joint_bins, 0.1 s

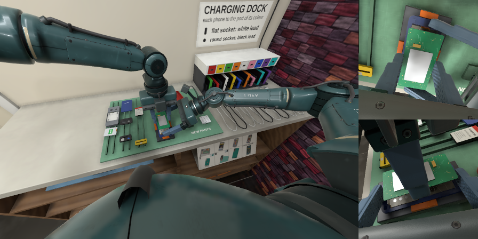R joints 77 55 -95 112 -47 29 -65, 422 -47 39, 8 89 -45, 100 -8 0, 101. L joints 116 4 -116 90 118 -68 76, 424 -37 62, 0 -1 -100, 3 -100 1, 43. Torso joints 248. Base. Head -15 47. Camera 103 -20 395, 66 -18 -73, -26 -97 0

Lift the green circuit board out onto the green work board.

127 128 132 129 131 128 126 233 131 137 125 138 126 130 127 76 128 128 128 128 128 128
